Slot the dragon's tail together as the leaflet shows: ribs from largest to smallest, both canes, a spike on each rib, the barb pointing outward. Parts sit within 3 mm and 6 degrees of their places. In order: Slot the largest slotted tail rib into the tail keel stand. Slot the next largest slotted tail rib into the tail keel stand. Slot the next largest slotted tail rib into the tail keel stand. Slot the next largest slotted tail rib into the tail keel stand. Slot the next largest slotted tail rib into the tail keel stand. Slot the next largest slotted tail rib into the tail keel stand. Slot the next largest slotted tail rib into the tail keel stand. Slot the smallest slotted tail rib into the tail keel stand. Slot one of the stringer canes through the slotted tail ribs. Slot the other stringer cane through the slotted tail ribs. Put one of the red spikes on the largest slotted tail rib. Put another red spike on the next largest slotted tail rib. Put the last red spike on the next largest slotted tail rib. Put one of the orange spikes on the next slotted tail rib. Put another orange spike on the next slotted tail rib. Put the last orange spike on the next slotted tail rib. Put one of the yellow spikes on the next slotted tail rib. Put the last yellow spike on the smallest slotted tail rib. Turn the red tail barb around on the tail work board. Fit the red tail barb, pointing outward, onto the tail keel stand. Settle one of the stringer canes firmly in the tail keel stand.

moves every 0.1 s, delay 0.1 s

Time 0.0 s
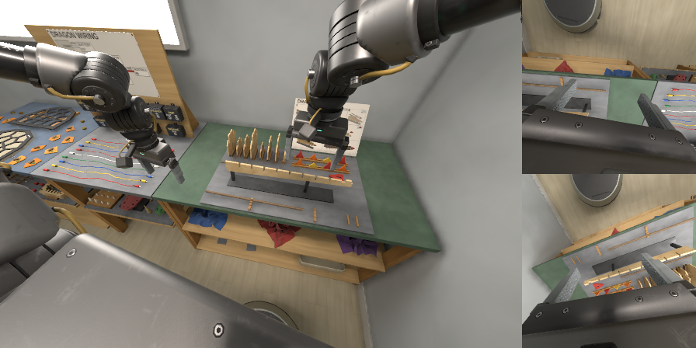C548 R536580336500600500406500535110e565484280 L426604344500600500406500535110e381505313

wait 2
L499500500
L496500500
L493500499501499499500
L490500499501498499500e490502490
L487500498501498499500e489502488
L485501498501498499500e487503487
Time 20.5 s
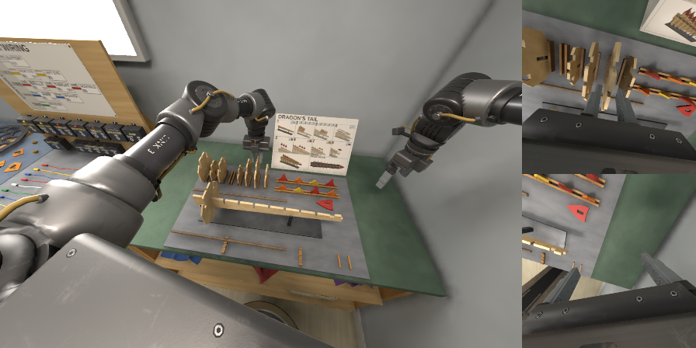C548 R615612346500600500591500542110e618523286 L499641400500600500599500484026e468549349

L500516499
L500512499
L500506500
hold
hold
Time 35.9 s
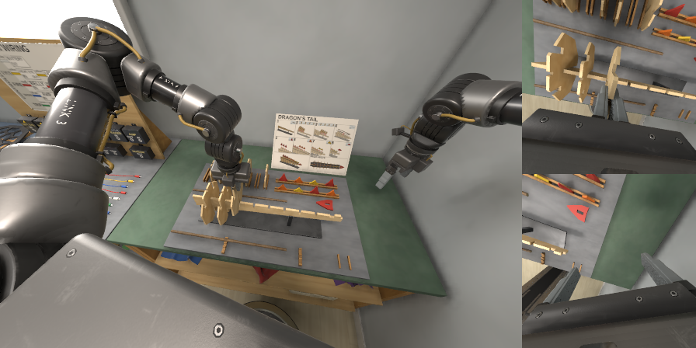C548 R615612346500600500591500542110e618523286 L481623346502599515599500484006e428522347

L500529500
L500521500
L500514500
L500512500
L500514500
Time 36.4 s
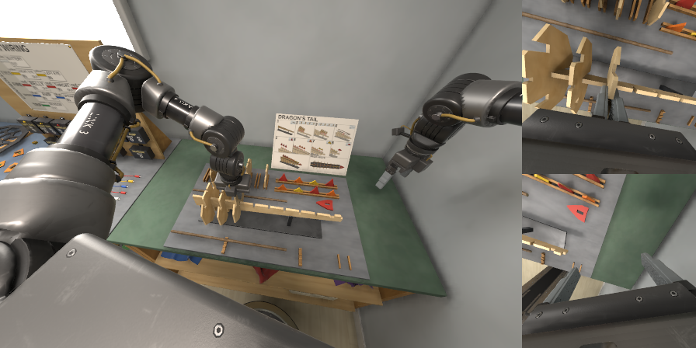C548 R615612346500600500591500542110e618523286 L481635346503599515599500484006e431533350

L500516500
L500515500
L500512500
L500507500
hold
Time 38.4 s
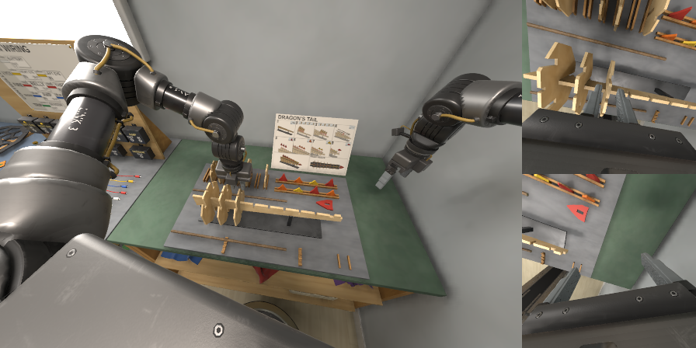C548 R615612346500600500591500542110e618523287 L482627355502599512599500484026e428529349

L506503555497500500500
L505503555497500501500
L506503554497500501500
L506503554497500500500
L506504555498500500500
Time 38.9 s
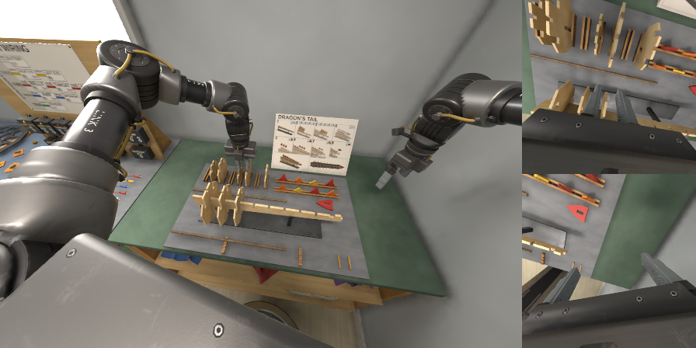C548 R615612346500600500591500542110e618523286 L485629381501600505599500484026e435531350

L505507553498500501500e542523504
L505516542498500501500e541531503
L503525526498500501500e535536501
L501526513499500501500
L500520504
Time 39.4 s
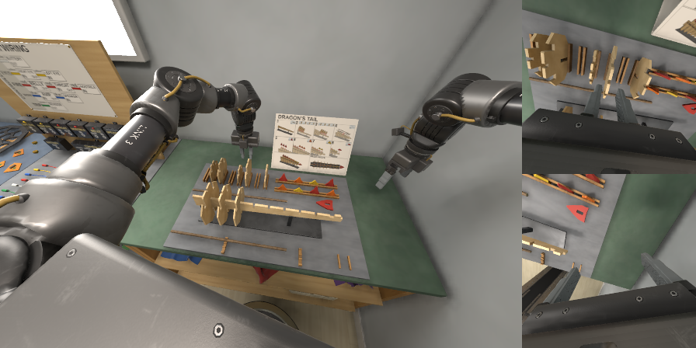C548 R615612346500600500591500542110e618523286 L487635401500600500599500484026e454543351

L499511500500500500500
hold
hold
hold
L501507500
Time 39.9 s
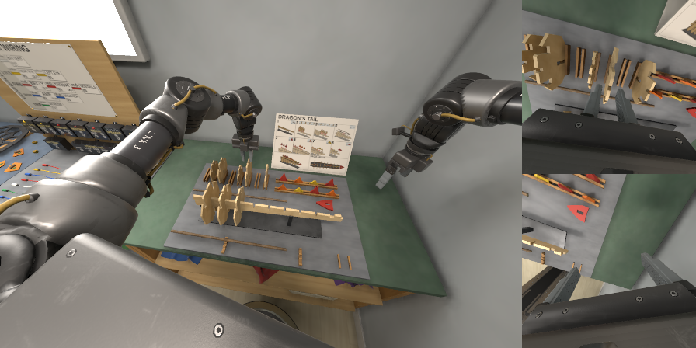C548 R615612346500600500591500542110e618523286 L487639402500600500599500484026e457548352

L501514500
L500523499
L500526499
L500524499
L501518500
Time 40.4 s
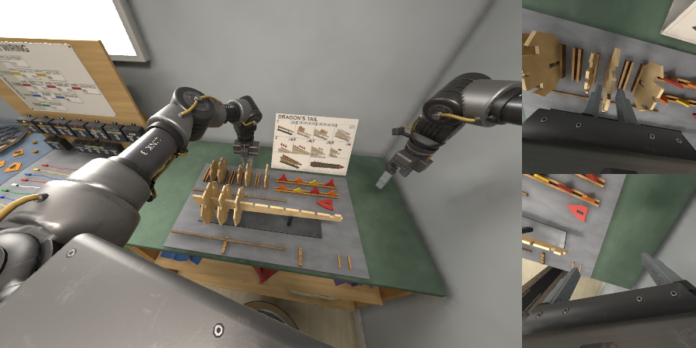C548 R615612346500600500591500542110e618523286 L487648402500600500599500485026e459554351

L500509500
hold
L500500500
L500500500500500500474
hold
hold
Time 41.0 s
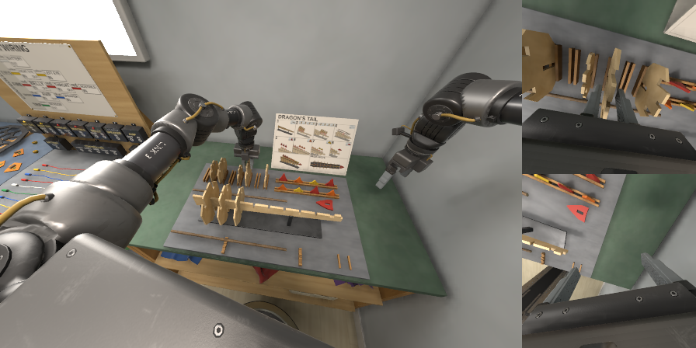C548 R615612346500600500591500542110e618523286 L488652402500600500599500485026e460557351

hold
hold
hold
L500499499
L500494499
L500487500
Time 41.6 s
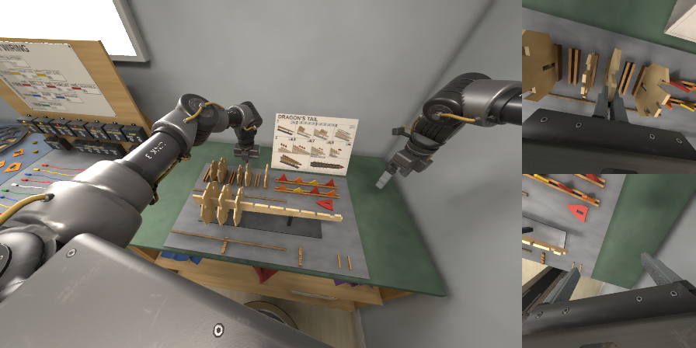C548 R615612346500600500591500542110e618523286 L488652402500600500599500485006e460557351

L500473500
L500461499
L500451499
L500447497
L502447488
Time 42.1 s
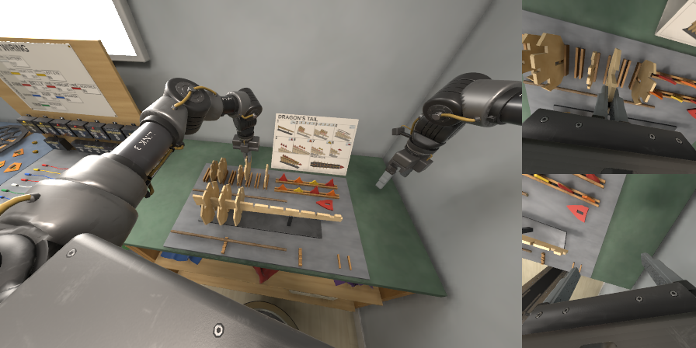C548 R615612346500600500591500542110e618523286 L488638402500600500599500485006e456547351

L504452476
L505460465
L506466457e472466494
L506474451e475469493
L507478447e479471492
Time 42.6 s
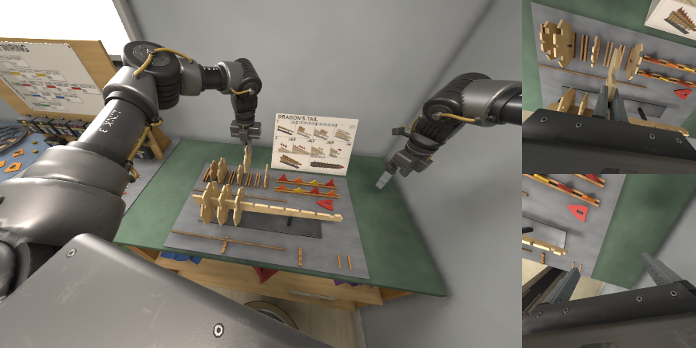C548 R615612346500600500591500542110e618523286 L490616390500600501599500484006e445530350

L509482446e485475492
L509484446e489477492
L509485446e492482493
L508485445e495485494
L508486447e499487495
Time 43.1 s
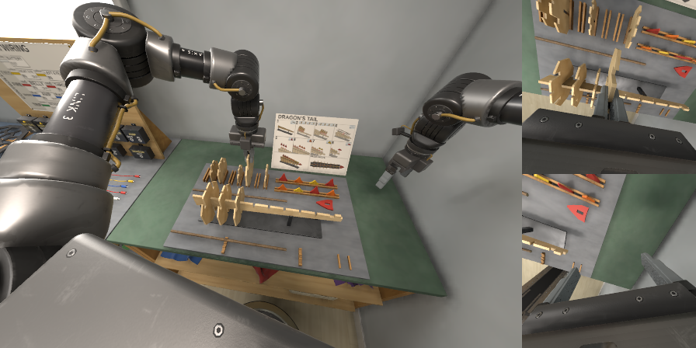C548 R615612346500600500591500542110e618523286 L493607364500600501599500484006e438517346

L507488450
L506500464
L504511479
L502518491
L500516497
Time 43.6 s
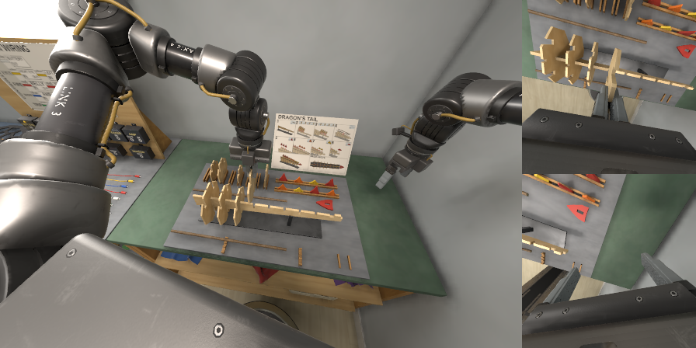C548 R615612346500600500591500542110e618523287 L496604344500600501599500484006e439514346

L500510500
L500503499
hold
hold
hold
